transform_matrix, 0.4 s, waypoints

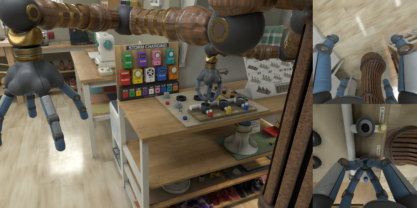R 515 -278 114, 0 0 -100, -43 90 -1, 23, tips 0 -21 179, 21 0 179, 0 21 179, -21 0 179. L 376 625 326, -1 0 -100, 100 -1 -1, 195, tips 0 110 179, 110 0 179, 0 -110 179, -110 0 179. Camera -231 768 639, 68 -60 -41, -66 -75 0
right matrix: -0.904 -0.428 0.005 0.515 -0.428 0.904 -0.003 -0.278 -0.003 -0.005 -1.000 0.114; gripper: 0.023; thumb: 0.000 -0.021 0.179; index: 0.021 0.000 0.179; middle: 0.000 0.021 0.179; ring: -0.021 0.000 0.179
left matrix: 0.013 1.000 -0.006 0.376 1.000 -0.013 0.000 0.625 0.000 -0.006 -1.000 0.326; gripper: 0.195; thumb: 0.000 0.110 0.179; index: 0.110 0.000 0.179; middle: 0.000 -0.110 0.179; ring: -0.110 0.000 0.179

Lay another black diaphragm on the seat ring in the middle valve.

right matrix: -0.905 -0.426 0.003 0.502 -0.426 0.905 -0.001 -0.431 -0.002 -0.002 -1.000 0.122; thumb: 0.000 -0.022 0.180; index: 0.022 0.000 0.179; middle: 0.000 0.022 0.179
left matrix: 0.013 1.000 -0.005 0.375 1.000 -0.013 0.000 0.624 0.000 -0.005 -1.000 0.327
